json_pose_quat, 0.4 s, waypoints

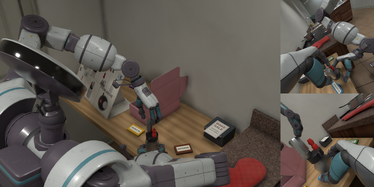R 584 105 68, 73 56 -38, 61 -79 0, 59, tips 22 16 153, 29 96 154, 5 96 154. L 590 135 235, 1 0 -100, -4 100 0, 37, tips 21 -29 153, 34 -86 154, 9 -86 154. Base. Camera -280 -701 1299, 56 57 -60, 69 -72 -3
{"right": {"position": [0.584, 0.105, 0.068], "rotation": [0.180, -0.787, -0.267, -0.526], "gripper": 0.059, "thumb": [0.022, 0.016, 0.153], "index": [0.029, 0.096, 0.154], "middle": [0.005, 0.096, 0.154]}, "left": {"position": [0.590, 0.135, 0.235], "rotation": [0.006, -0.018, 1.000, 0.001], "gripper": 0.037, "thumb": [0.021, -0.029, 0.153], "index": [0.034, -0.086, 0.154], "middle": [0.009, -0.086, 0.154]}, "base": [0.000, 0.000, 0.000]}

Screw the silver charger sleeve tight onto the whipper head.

{"right": {"position": [0.584, 0.105, 0.069], "rotation": [0.181, -0.787, -0.266, -0.527], "gripper": 0.045, "thumb": [0.026, 0.051, 0.146], "index": [0.029, 0.074, 0.151], "middle": [0.006, 0.085, 0.152]}, "left": {"position": [0.590, 0.134, 0.236], "rotation": [0.011, -0.191, 0.982, 0.001]}}
